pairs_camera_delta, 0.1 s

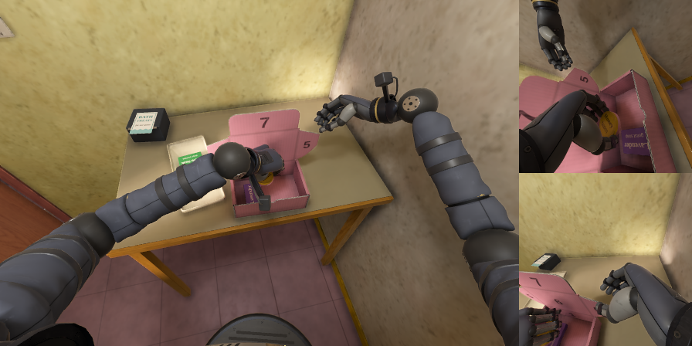R 172 -136 650, -72 48 50, -9 -78 62, 23, tips 15 28 124, 21 66 125, 4 65 125, -12 66 121, -28 68 109. L 15 9 667, -14 35 93, -84 45 -29, 46, tips 15 -16 124, 21 -77 125, 4 -77 125, -12 -71 122, -28 -90 109. Base. Head 3 52. Camera 1443, 0 -61 -79

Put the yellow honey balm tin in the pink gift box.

R: position x=+0 y=+0 z=+0 rotation rx=+0.0 ry=+0.1 rz=+0.1 grip=+1 thumb thumb_x=+0 thumb_y=+0 thumb_z=+0 index index_x=+0 index_y=+0 index_z=+0 middle middle_x=+0 middle_y=+0 middle_z=+0 ring ring_x=+0 ring_y=+0 ring_z=+0 little little_x=+0 little_y=+0 little_z=+0 | L: position x=+37 y=+4 z=+13 rotation rx=-0.5 ry=-0.7 rz=-0.1 grip=-15 thumb thumb_x=+1 thumb_y=-13 thumb_z=-2 index index_x=+0 index_y=+8 index_z=-1 middle middle_x=+0 middle_y=+5 middle_z=-1 little little_x=+0 little_y=+0 little_z=+0 | base forward=+0 left=+0 turn_left=+0.0
